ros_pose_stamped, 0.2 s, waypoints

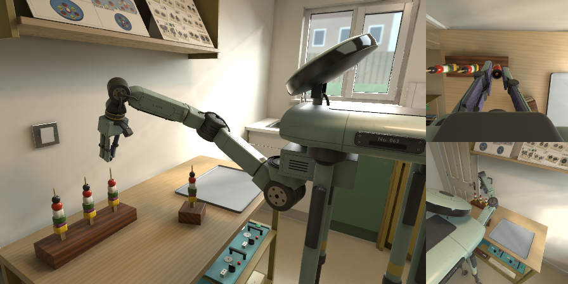R 805 251 282, 34 0 -94, 1 -100 0, 20. Base. Camera 32 809 574, 49 -83 -27, -86 -52 1
pose: {position: {x: 0.8046, y: 0.2512, z: 0.2821}, orientation: {x: -0.985, y: -0.004, z: -0.173, w: 0.001}}
gripper: {position: 0.0197}
base: {forward: 0.0000, left: 0.0000, turn_left: 0.000}

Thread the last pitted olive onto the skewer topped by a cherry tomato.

pose: {position: {x: 0.8055, y: 0.2501, z: 0.2731}, orientation: {x: -0.985, y: -0.005, z: -0.173, w: 0.001}}
gripper: {position: 0.0172}
base: {forward: -0.0001, left: 0.0002, turn_left: 0.000}
